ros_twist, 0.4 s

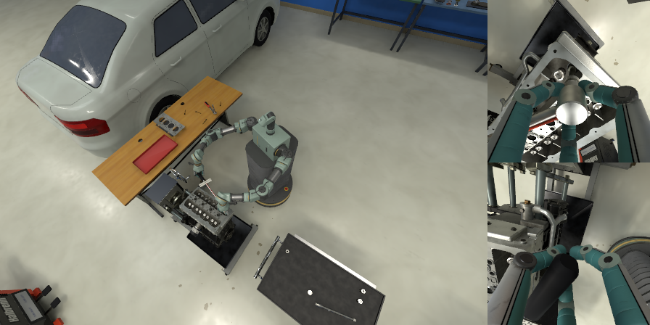R 654 -211 935, 25 8 -97, -97 1 -25, 5, tips 0 -13 148, 9 5 146, -9 -1 145. L 662 200 963, 13 3 -99, 1 100 3, 14, tips 0 22 146, 12 -7 146, -8 -5 145. Base. Camera 713 736 2515, -24 -44 -87, -79 60 -9

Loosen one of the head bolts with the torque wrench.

right_twist: {linear: {x: -0.005, y: -0.001, z: 0.008}, angular: {x: 0.01, y: 0.01, z: 0.00}}
right_gripper: {position: 0.000}
right_thumb: {thumb_x: 0.000, thumb_y: 0.004, thumb_z: -0.003}
right_index: {index_x: 0.000, index_y: 0.000, index_z: 0.000}
right_middle: {middle_x: 0.000, middle_y: 0.011, middle_z: 0.005}
left_twist: {linear: {x: -0.009, y: -0.001, z: 0.009}, angular: {x: 0.00, y: -0.05, z: -0.02}}
left_gripper: {position: 0.030}
left_thumb: {thumb_x: 0.000, thumb_y: 0.000, thumb_z: 0.000}
left_index: {index_x: 0.000, index_y: 0.000, index_z: 0.000}
left_middle: {middle_x: 0.000, middle_y: 0.000, middle_z: 0.000}
cmd_vel: {linear: {x: 0.000, y: 0.000}, angular: {z: 0.000}}
